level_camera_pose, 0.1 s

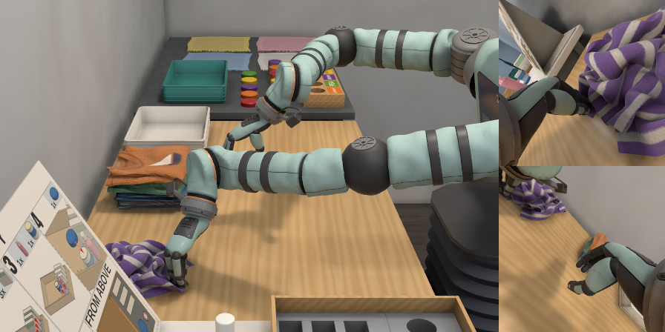R -11 548 1266, 0 100 0, -100 0 0, 29, tips 12 19 104, 18 60 106, 3 60 105. L -120 648 999, -1 100 -2, 38 2 93, 0, tips 12 -38 105, 19 -42 106, 3 -40 106. Base. Camera 662, 0 40 92, 100 0 0
R497637567500600500400500500029t500500500i500500500m500500500 L470662500499600498538502593000t500500500i500500500m500500500 B500500500

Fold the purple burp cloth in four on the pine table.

L470663500499600497536503593000t503478491i497513494m501507496
